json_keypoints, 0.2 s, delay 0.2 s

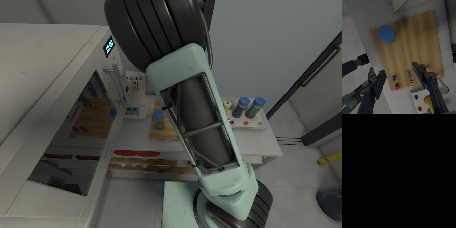R 478 132 225, 0 -1 -100, 100 -4 0, 72. Base. Camera -6 139 760, 61 3 -79, 5 -100 0
{"arm": {"points": [477.6, 133.5, 344.7, 432.1, 133.9, 224.6, 523.7, 130.4, 224.8]}, "base": [0.0, 0.0, 0.000]}

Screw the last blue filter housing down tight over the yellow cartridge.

{"arm": {"points": [468.7, 223.3, 313.2, 423.1, 224.6, 193.1, 514.6, 220.6, 193.2]}, "base": [-0.2, 0.1, 0.000]}
